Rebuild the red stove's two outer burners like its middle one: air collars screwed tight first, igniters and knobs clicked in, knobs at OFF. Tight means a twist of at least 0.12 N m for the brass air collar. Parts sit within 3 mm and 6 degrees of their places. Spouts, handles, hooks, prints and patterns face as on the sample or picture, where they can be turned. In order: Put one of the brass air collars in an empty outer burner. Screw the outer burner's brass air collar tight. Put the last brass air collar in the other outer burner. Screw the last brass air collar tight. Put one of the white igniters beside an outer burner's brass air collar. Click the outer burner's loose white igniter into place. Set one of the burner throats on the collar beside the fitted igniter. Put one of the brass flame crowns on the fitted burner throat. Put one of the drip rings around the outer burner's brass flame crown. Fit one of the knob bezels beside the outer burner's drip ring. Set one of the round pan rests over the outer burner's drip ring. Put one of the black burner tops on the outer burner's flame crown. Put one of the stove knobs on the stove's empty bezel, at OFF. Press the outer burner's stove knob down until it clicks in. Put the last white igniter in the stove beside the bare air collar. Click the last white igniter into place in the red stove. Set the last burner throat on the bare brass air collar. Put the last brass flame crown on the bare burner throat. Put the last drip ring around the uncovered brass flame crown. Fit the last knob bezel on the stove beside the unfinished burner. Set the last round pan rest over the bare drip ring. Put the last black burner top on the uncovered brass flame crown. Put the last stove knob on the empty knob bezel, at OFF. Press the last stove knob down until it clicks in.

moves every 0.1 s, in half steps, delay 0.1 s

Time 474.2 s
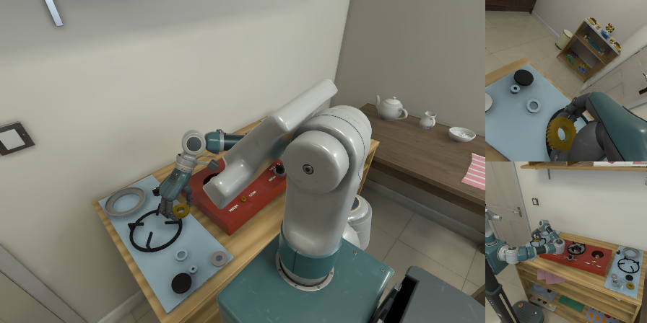C537 R444643386499600500434499425048t515515624i524577626m506577625r490541557l478540552e535610414

R551496592499510498500r499501499l500501499e555492502
R548502592502510499500e551492500
R548504592502510499500e544498498
R550508591502510499500e543498496
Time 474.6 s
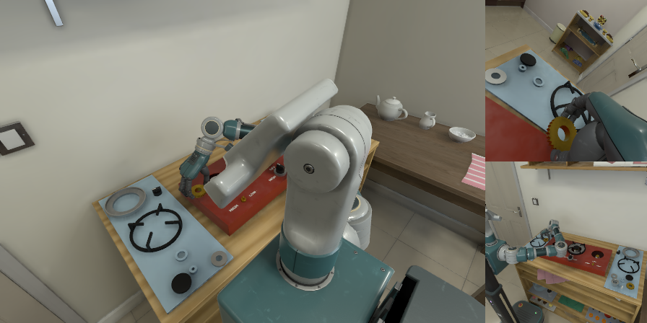C537 R455642407499600500428499430048t515515624i524577626m506577625r490542556l478542551e548608415

R547510588500510500500
R544514580500508500500
R533516561502506499500
R520516535
